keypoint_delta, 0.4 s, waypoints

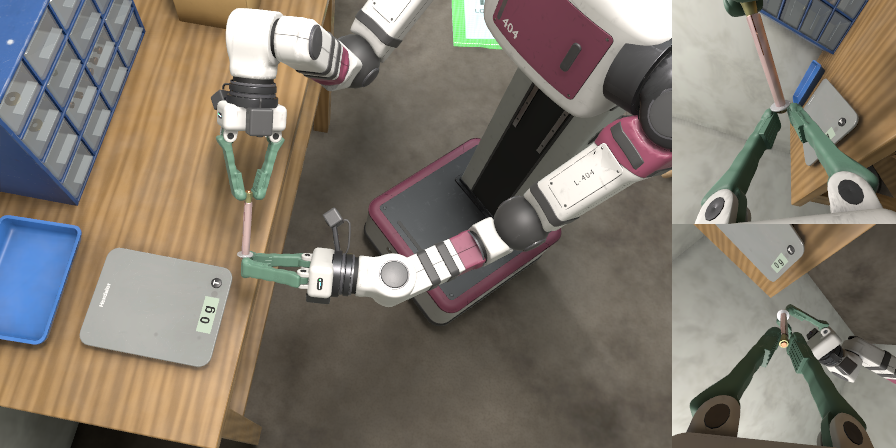R -102 757 357, -7 65 -76, 92 34 21, 10. L -100 830 268, -99 0 10, 7 77 64, 11. Camera 1722, 3 93 37, 100 -3 0

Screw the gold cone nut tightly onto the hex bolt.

R500500500491497499511501501 L500500500500491493501508507
